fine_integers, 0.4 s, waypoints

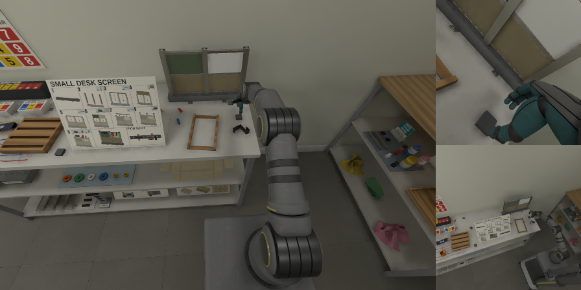R 691 4 63, 0 0 -100, 100 0 0, 44, tips 13 11 105, 18 68 105, 3 68 105. Base. Camera 14 154 694, 59 -4 -81, -6 -100 0
69106,388,6315,22179,22226,15,4393,1270,1120,10488,1760,6788,10535,296,6757,10544,0,0,0

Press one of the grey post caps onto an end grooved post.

68962,509,1324,22275,22129,5,4376,1279,1101,10488,1756,6743,10535,300,6762,10540,-6,-3,0
